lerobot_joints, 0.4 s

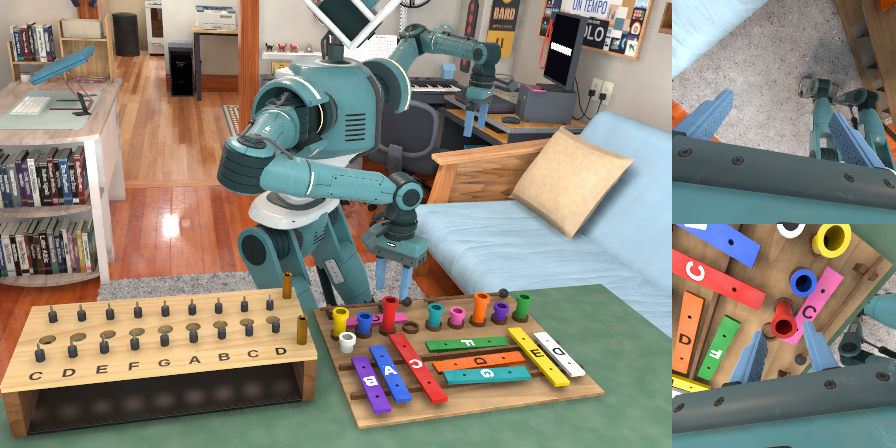R joints 92 71 -105 122 -97 78 -35, 366 -298 115, 0 0 -100, -100 5 0, 43. L joints 29 113 -16 128 115 -89 29, 282 387 294, 0 0 -100, 0 -100 0, 110. Torso joints 393. Base. Camera 755 -1245 704, -44 80 -41, 86 51 6
{"right_j1.pos": 91.6, "right_j2.pos": 71.1, "right_j3.pos": -105.2, "right_j4.pos": 122.4, "right_j5.pos": -97.3, "right_j6.pos": 78.3, "right_j7.pos": -35.2, "right_grip.pos": 39, "left_j1.pos": 28.8, "left_j2.pos": 112.8, "left_j3.pos": -15.6, "left_j4.pos": 128.1, "left_j5.pos": 114.8, "left_j6.pos": -89.0, "left_j7.pos": 29.1, "left_grip.pos": 100, "t1.pos": 393.1, "forward.pos": 0.0, "left.pos": 0.0, "turn_left.pos": 0.0}

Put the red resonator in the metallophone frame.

{"right_j1.pos": 88.5, "right_j2.pos": 69.8, "right_j3.pos": -106.5, "right_j4.pos": 121.0, "right_j5.pos": -100.3, "right_j6.pos": 75.1, "right_j7.pos": -34.6, "right_grip.pos": 39, "left_j1.pos": 28.8, "left_j2.pos": 112.8, "left_j3.pos": -15.6, "left_j4.pos": 128.1, "left_j5.pos": 114.8, "left_j6.pos": -89.0, "left_j7.pos": 29.1, "left_grip.pos": 100, "t1.pos": 393.1, "forward.pos": -0.1, "left.pos": 0.0, "turn_left.pos": 0.0}
